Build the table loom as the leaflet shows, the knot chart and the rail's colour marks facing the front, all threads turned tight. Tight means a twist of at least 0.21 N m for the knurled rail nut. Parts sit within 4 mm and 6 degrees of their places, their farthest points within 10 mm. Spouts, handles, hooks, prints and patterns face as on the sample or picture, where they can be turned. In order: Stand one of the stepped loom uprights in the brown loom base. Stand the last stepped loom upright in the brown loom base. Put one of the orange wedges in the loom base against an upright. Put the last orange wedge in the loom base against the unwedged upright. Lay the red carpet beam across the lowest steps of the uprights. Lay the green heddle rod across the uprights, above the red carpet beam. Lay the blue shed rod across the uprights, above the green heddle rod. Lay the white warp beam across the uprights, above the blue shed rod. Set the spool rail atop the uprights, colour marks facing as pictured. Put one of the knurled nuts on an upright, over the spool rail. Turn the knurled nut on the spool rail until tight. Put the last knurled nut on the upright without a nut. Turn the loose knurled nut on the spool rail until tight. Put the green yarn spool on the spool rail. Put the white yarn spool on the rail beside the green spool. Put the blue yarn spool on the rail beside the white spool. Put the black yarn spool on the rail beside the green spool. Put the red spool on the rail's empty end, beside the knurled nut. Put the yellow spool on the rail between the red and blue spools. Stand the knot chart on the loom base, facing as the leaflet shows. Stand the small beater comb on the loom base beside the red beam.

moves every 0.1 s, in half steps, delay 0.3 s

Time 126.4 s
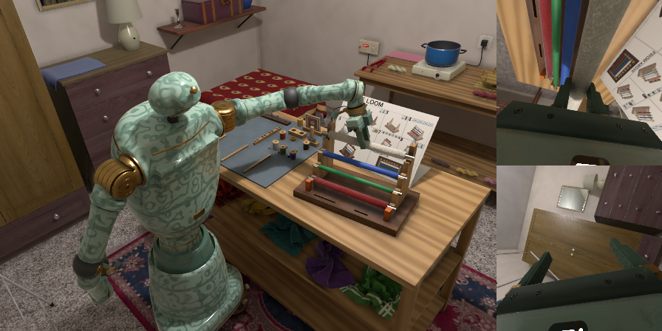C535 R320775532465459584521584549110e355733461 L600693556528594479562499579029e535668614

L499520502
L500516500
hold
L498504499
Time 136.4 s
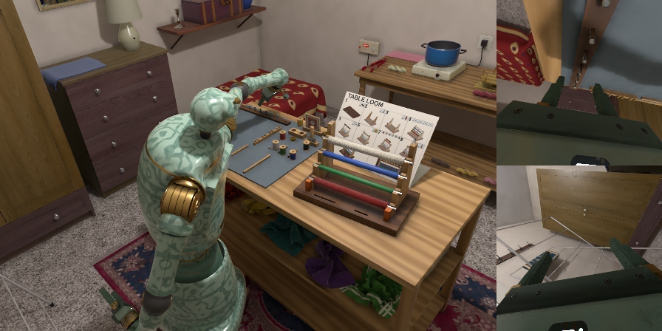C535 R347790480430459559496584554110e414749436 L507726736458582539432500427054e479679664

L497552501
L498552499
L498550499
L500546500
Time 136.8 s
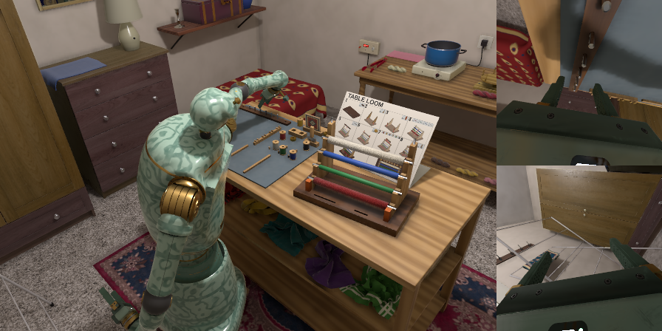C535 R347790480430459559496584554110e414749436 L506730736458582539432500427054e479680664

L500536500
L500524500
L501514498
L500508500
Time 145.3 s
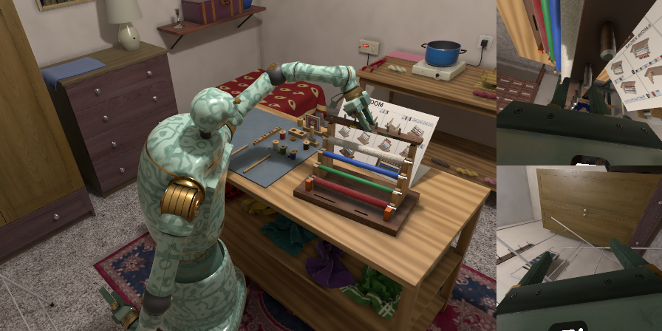C535 R347790480430459559496584554110e414749436 L604679561546582464563499578035e521646624

hold
L500508500500500500513
hold
hold
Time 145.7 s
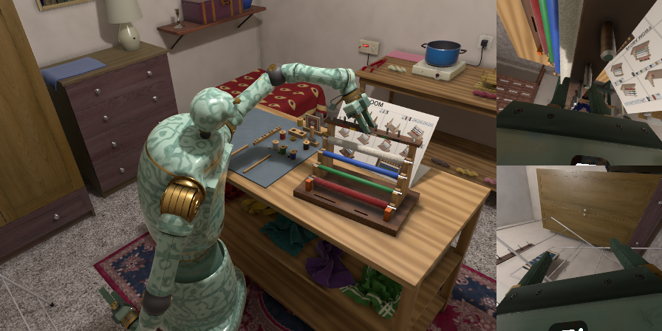C535 R347790480430459559496584554110e414749436 L604681561546581464563499578035e521647624

L498500499
hold
hold
hold
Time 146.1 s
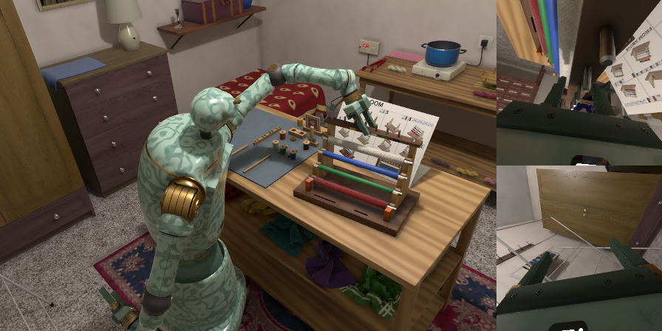C535 R347790480430459559496584554110e414749436 L604681561546581464563499578048e521647625

L498480499
L498456499
L498442499
L497446503
L491460516499498502500
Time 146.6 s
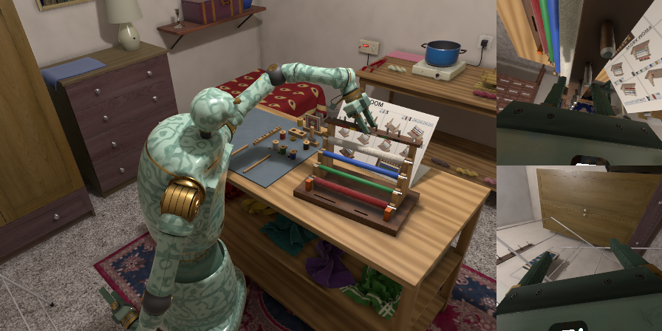C535 R347790480431459559496584554110e414749436 L604678561546581464563499578048e521647624

L482474532501496503500
L471482560505492506500
L460488582506486508500
L453494596507482511500
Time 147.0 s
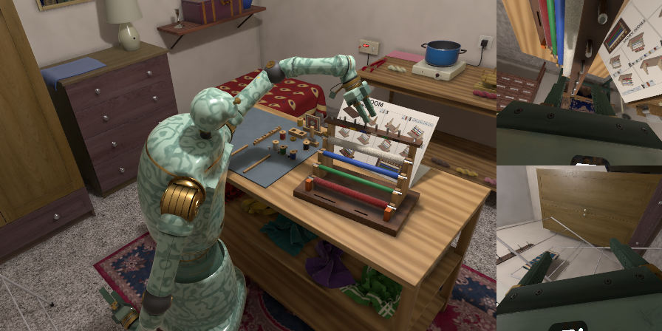C535 R347790480431459559496584554110e414749436 L603668563545582464562499578048e520642622

L450502606508482513500e457502549
L450510610508482515500
L454518611508482515495
L456522612508480515500
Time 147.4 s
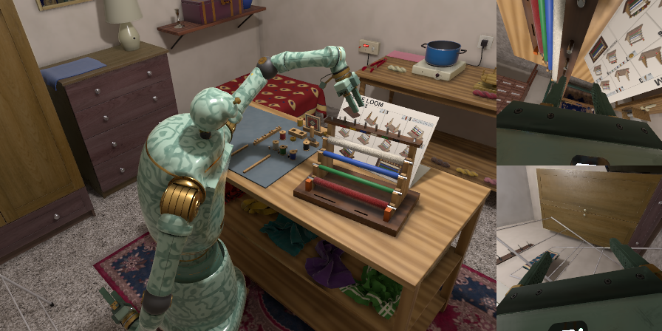C535 R347790480430459559496584554110e414749436 L595665581544586473554499584048e512641631

L459528611508480515500
L463534610506480514500
L468540609505482516500e475526532
L470546608505482516500e483530528
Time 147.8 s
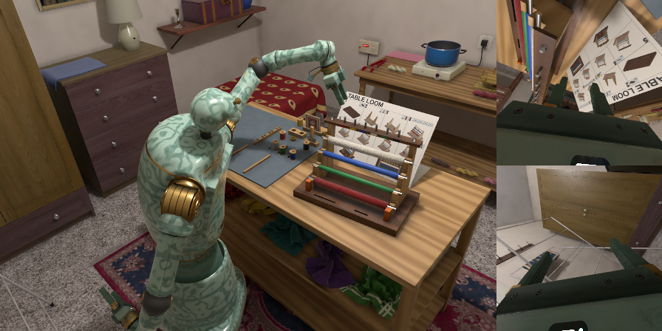C535 R347790480430459559496584554110e414749436 L586668604538591483542499591043e503644641

L475552605505480516500
L481560601506480514500
L486564598506482514500
L489570593504482514500
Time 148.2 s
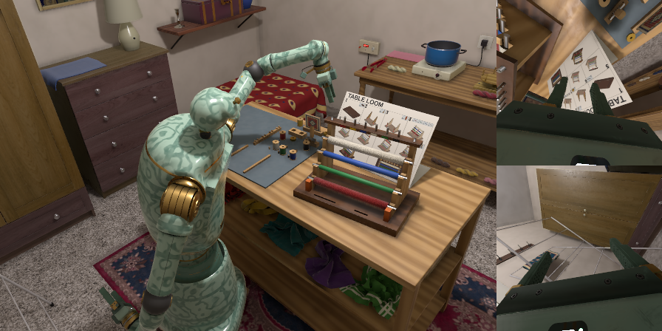C535 R347790481430459559496584554110e414749436 L580676626531595490530500595043e498651649

L496574587503482516500
L501580576504482514500
L507582569502482513500
L512586562502482513500
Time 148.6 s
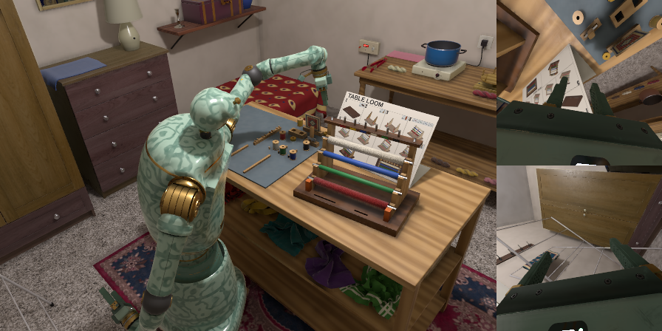C535 R347790480430459559496584554110e414749436 L577689646522598496517500599043e495657653

L516588555502482513500
L522592545502482513500
L524594537501482511500
L521590526501484511500
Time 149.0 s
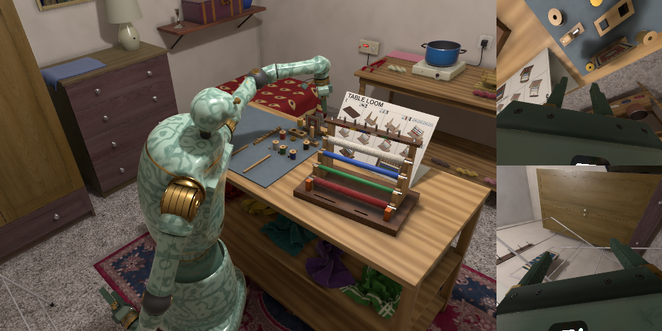C535 R347790480431459559496584554110e414749436 L580706660511599499504500600043e500661652

L517580518501486509500
L514560509501492504500
L508542502
L502522501
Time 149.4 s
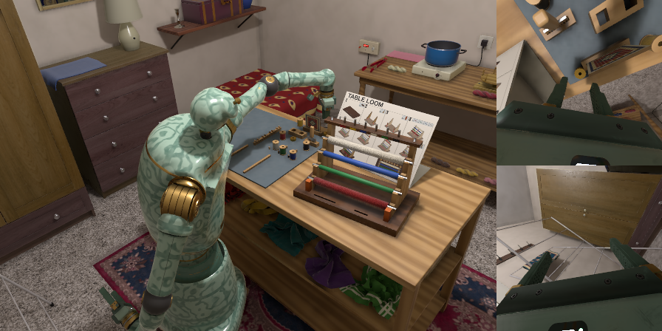C535 R347790481431459559496584554110e414749436 L584725667502600500492501600043e513667645

hold
hold
hold
hold
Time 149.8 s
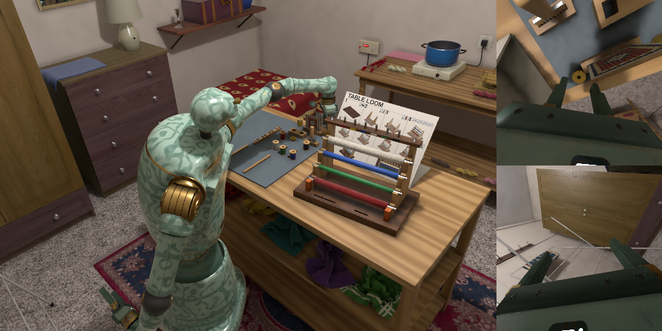C535 R347790480430459559496584554110e414749436 L585733668501600500490500599043e518672641

hold
L502500501
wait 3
L498522499
L499542497
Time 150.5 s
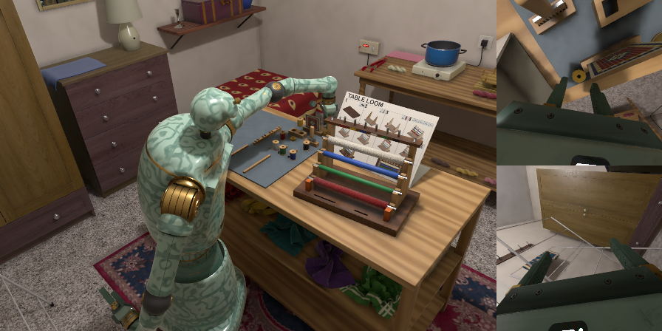C535 R347790480430459559496584554110e414749436 L586733668501600500490500599043e518672641

L500550500
L500546500
L500538500
L500528500
